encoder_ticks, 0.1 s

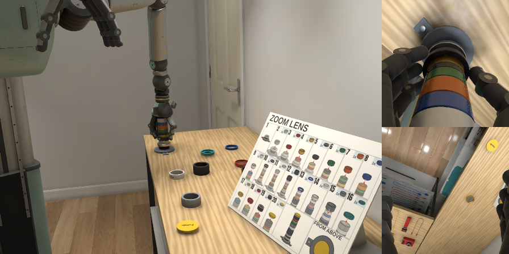R joints 135 -2 -116 82 -71 48 81, 514 45 1348, 0 0 -100, 0 100 0, 126, tips 0 -75 145, 23 74 147, 0 74 147, -23 74 147. L joints 26 105 -135 94 17 10 -84, -88 651 921, -3 -1 -100, 97 24 -3, 56, tips 0 38 145, 23 -29 147, 0 -36 147, -23 -27 146. Torso joints 923. Base. Camera 1275 -298 1363, -75 61 -24, 64 77 -5
3582,2030,732,2977,1243,2595,2972,126,0,-75,145,23,74,147,0,74,147,-23,74,147,2340,3239,508,3117,2240,2161,1092,56,0,38,145,23,-29,147,0,-36,147,-23,-27,146,923,0,0,2048

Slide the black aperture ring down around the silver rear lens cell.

3581,2030,732,2977,1243,2595,2972,126,0,-75,145,23,74,147,0,74,147,-23,74,147,2339,3240,509,3117,2239,2161,1091,64,0,43,145,23,-37,147,0,-39,147,-23,-37,146,923,0,0,2048
